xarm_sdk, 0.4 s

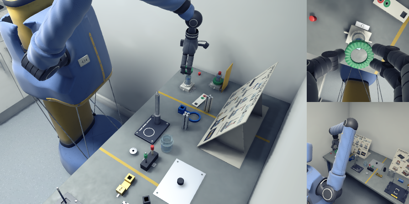R 650 161 134, -1 0 -100, 15 -99 0, 45, tips 0 -34 177, 15 34 178, -15 33 178. Base. Camera 956 -851 899, -32 64 -70, 90 44 -1
arm.set_servo_cartesian([649.6, 160.8, 133.8, 179.9, 0.8, 8.8])
arm.set_gripper_position(250)
arm.move_thumb(0.0, -33.8, 176.5)
arm.move_index(15.2, 33.9, 178.1)
arm.move_middle(-15.2, 33.2, 178.2)
base.move(0.0, 0.0, 0.0)

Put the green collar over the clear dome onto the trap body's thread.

arm.set_servo_cartesian([654.4, 161.9, 124.8, 179.9, 0.7, 8.7])
arm.set_gripper_position(169)
arm.move_thumb(0.0, -21.5, 173.7)
arm.move_index(15.2, 24.0, 176.2)
arm.move_middle(-15.2, 23.4, 176.2)
